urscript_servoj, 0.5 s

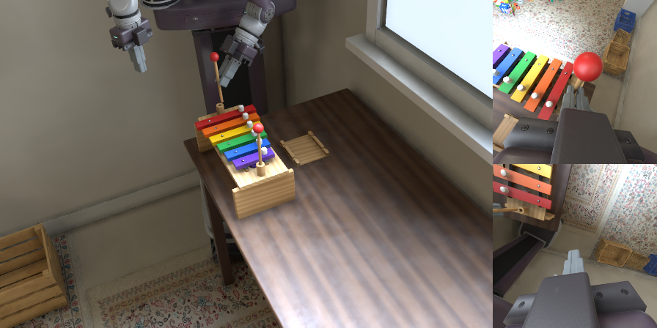R joints 13 24 -5 133 0 29 -56, 347 -257 1054, 1 0 -100, 68 -73 0, 0. L joints -29 33 34 129 -25 -59 -9, 306 -47 948, 36 -61 -71, -86 -50 0, 7. Torso joints 784. Base. Camera 1608 -56 1743, -76 3 -65, 12 99 -10
servoj([0.2219, 0.4139, -0.0902, 2.3170, 0.0029, 0.5039, -0.9752]) # right
rq_move(255) # right
servoj([-0.5093, 0.5779, 0.5851, 2.2565, -0.4353, -1.0218, -0.1566]) # left
rq_move(237) # left
set_torso([0.784])
set_base([0.000, 0.000, 0.0000])

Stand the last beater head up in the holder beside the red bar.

servoj([-0.5392, 0.6161, 0.5923, 2.2142, -0.4098, -1.0285, -0.1493]) # left
rq_move(255) # left
